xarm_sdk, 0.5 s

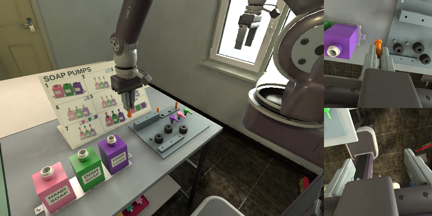R 349 -275 362, 0 0 -100, 0 -100 0, 94. L 481 267 184, 1 0 -100, -1 -100 0, 10. Base. Camera 35 536 519, 59 -59 -55, -68 -73 5
right.set_servo_cartesian([348.6, -275.2, 361.6, 179.8, 0.1, 0.0])
right.set_gripper_position(850)
left.set_servo_cartesian([480.7, 267.4, 184.0, 180.0, -0.4, -0.6])
left.set_gripper_position(90)
base.move(0.0, 0.0, 0.0)

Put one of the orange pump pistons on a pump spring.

right.set_servo_cartesian([348.6, -275.0, 361.7, 179.7, 0.1, 0.0])
left.set_servo_cartesian([456.2, 407.4, 194.3, 180.5, -0.2, -0.7])
left.set_gripper_position(66)
base.move(-0.2, 0.0, 0.0)
